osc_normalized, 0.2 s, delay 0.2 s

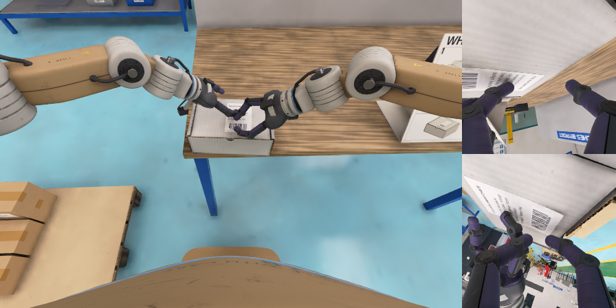R 464 -21 110, 22 71 -67, -94 -3 -34, 16, tips 0 -16 146, 0 16 147. L 555 9 102, 45 -56 -69, 85 50 15, 68, tips 0 44 145, 0 -41 146. Base. Head 0 57. Camera 91 -1 537, 54 0 -84, 0 -100 0

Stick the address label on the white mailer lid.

[0.007, -0.004, -0.014, -0.007, 0.212, -0.006, 0.75, 0.000, 0.000, 0.000, 0.000, 0.000, 0.000, 0.000, 0.000, 0.000, 0.000, 0.000, 0.000, 0.17, 0.000, 0.000, 0.000, 0.000, -0.006, -0.002, 0.000, 0.000, 0.000, 0.000, 0.000]
